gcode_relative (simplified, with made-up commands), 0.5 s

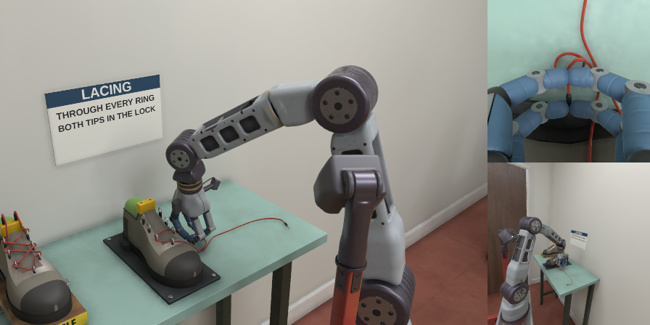R 730 228 23, 10 -9 -99, -97 -24 -7, 0, tips 18 -6 132, 18 6 132, -18 8 130, -18 -8 131. Base. Camera -189 696 697, 76 -51 -41, -55 -84 2

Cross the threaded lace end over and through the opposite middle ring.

G91 G1 X4.2 Y-13.1 Z34.8 A4.1 B3.7 C-27.6 S0.0
